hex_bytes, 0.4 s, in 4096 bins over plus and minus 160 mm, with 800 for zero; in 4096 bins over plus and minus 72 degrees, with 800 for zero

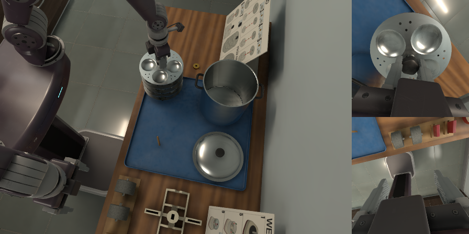R -265 630 64, 0 100 0, -24 0 -97, 94. L -61 762 560, 0 100 0, -38 0 92, 33. Base. Camera 971, 0 92 39, 100 0 0

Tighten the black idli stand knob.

8008008008008008000008038028037FA8096228AF800800800
